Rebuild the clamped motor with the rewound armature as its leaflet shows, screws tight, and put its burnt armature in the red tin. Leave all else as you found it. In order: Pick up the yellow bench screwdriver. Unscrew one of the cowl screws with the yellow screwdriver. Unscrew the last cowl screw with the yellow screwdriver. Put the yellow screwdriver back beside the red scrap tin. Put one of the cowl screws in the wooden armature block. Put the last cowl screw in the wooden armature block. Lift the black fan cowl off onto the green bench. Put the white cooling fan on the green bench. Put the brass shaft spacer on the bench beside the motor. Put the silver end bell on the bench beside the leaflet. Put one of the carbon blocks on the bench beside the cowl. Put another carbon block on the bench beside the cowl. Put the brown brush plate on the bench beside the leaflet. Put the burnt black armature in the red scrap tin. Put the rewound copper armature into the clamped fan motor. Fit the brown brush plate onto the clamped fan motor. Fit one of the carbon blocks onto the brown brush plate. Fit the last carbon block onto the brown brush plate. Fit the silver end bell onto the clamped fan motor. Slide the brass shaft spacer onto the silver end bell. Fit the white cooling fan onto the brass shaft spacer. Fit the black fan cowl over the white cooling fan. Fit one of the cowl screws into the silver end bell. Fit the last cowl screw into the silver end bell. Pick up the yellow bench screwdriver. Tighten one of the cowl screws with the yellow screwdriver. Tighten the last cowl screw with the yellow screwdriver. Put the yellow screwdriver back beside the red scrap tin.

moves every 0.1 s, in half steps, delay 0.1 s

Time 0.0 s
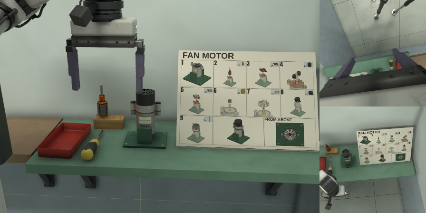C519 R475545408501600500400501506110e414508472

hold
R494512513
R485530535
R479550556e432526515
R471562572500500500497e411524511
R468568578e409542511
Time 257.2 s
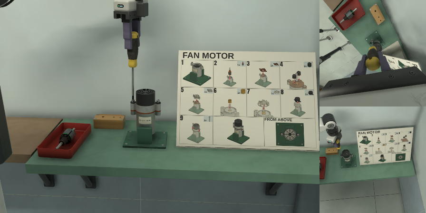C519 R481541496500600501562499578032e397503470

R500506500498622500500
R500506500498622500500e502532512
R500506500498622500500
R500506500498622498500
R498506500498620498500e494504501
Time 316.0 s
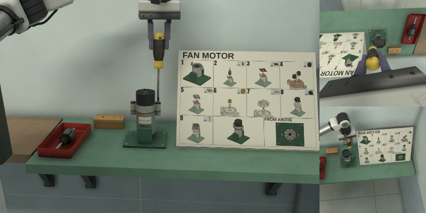C519 R500542496499600500400499497032e417512472

R502504500500508498500
hold
hold
R502504500498552498500e496492499
R504504499498600498500e495488497
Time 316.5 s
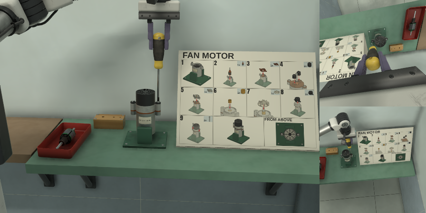C519 R500542496500600500401500513032e417511472

R504504497498620500500
R504504497500614500500
R502504500498574498500
R502504500498530498500
hold
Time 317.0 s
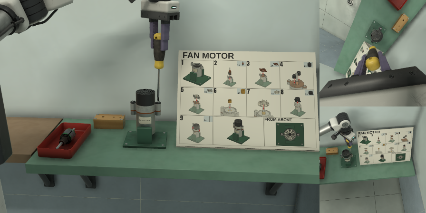C519 R500542496500600500436500577032e418511472

hold
R502492500500458498500
R500484500500410498500
R500484500500390498500
R498494500500388500500
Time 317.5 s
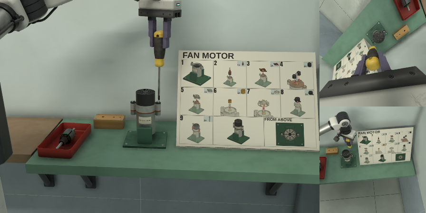C519 R501540496500600500406500534032e417509471

R498502500500386500500
R498506500500386500500
R498504498500388500500
R498502498500388500500
R500498498500386500500
